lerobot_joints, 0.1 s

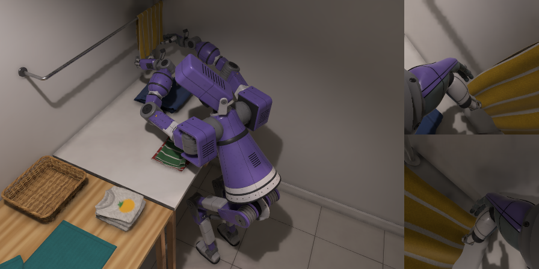R joints 126 31 -67 44 78 -30 83, 858 -230 1067, 62 75 -23, 75 -65 -12, 64, tips 14 8 124, 21 86 125, 4 87 125, -13 87 122. L joints 115 4 -59 73 1 -79 154, 772 -30 1061, 87 -47 -17, -44 -88 20, 64, tips 15 -7 124, 21 -86 126, 4 -87 126, -13 -87 122. Torso joints 268. Base. Camera -636 885 2032, 51 -52 -69, -68 -73 5
{"right_j1.pos": 125.6, "right_j2.pos": 31.2, "right_j3.pos": -67.3, "right_j4.pos": 43.6, "right_j5.pos": 77.6, "right_j6.pos": -29.9, "right_j7.pos": 82.8, "right_grip.pos": 66, "right_thumb_x.pos": 14.5, "right_thumb_y.pos": 7.8, "right_thumb_z.pos": 124.2, "right_index_x.pos": 21.5, "right_index_y.pos": 86.3, "right_index_z.pos": 125.4, "right_middle_x.pos": 4.0, "right_middle_y.pos": 86.7, "right_middle_z.pos": 125.4, "right_ring_x.pos": -13.0, "right_ring_y.pos": 87.5, "right_ring_z.pos": 121.8, "left_j1.pos": 114.9, "left_j2.pos": 4.0, "left_j3.pos": -58.8, "left_j4.pos": 73.5, "left_j5.pos": 0.6, "left_j6.pos": -79.5, "left_j7.pos": 153.9, "left_grip.pos": 67, "left_thumb_x.pos": 14.5, "left_thumb_y.pos": -7.3, "left_thumb_z.pos": 124.4, "left_index_x.pos": 21.4, "left_index_y.pos": -86.1, "left_index_z.pos": 125.7, "left_middle_x.pos": 4.2, "left_middle_y.pos": -86.5, "left_middle_z.pos": 125.6, "left_ring_x.pos": -12.8, "left_ring_y.pos": -87.1, "left_ring_z.pos": 121.6, "t1.pos": 267.5, "forward.pos": 0.0, "left.pos": 0.0, "turn_left.pos": 0.0}

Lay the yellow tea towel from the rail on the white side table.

{"right_j1.pos": 125.9, "right_j2.pos": 29.6, "right_j3.pos": -66.8, "right_j4.pos": 40.8, "right_j5.pos": 78.6, "right_j6.pos": -29.7, "right_j7.pos": 80.7, "right_grip.pos": 67, "right_thumb_x.pos": 14.5, "right_thumb_y.pos": 8.2, "right_thumb_z.pos": 124.2, "right_index_x.pos": 21.5, "right_index_y.pos": 86.5, "right_index_z.pos": 125.4, "right_middle_x.pos": 4.1, "right_middle_y.pos": 86.1, "right_middle_z.pos": 125.5, "right_ring_x.pos": -13.0, "right_ring_y.pos": 87.7, "right_ring_z.pos": 121.8, "left_j1.pos": 115.2, "left_j2.pos": 3.2, "left_j3.pos": -58.7, "left_j4.pos": 71.5, "left_j5.pos": 0.4, "left_j6.pos": -78.2, "left_j7.pos": 153.8, "left_grip.pos": 67, "left_thumb_x.pos": 14.5, "left_thumb_y.pos": -7.0, "left_thumb_z.pos": 124.4, "left_index_x.pos": 21.3, "left_index_y.pos": -86.2, "left_index_z.pos": 125.7, "left_middle_x.pos": 4.2, "left_middle_y.pos": -86.7, "left_middle_z.pos": 125.6, "left_ring_x.pos": -12.8, "left_ring_y.pos": -87.2, "left_ring_z.pos": 121.7, "t1.pos": 267.5, "forward.pos": 0.0, "left.pos": 0.0, "turn_left.pos": 0.0}
